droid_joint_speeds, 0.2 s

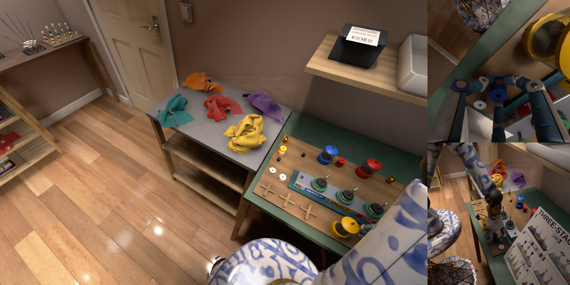R joints -8 26 -43 127 29 37 -70, 371 -174 25, 0 -1 -100, 97 26 -1, 20, tips 0 -18 146, 16 9 146, -16 9 146. Torso joints 464. Base. Camera 4 192 682, 53 34 -78, 54 -84 0

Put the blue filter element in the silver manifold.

[0.00, 0.00, 0.00, 0.00, 0.00, 0.00, 0.00, 0.96, 0.000, 0.000, 0.000, 0.000, 0.000, 0.000, 0.000, 0.000, 0.000, 0.000, 0.000, 0.000, 0.00]
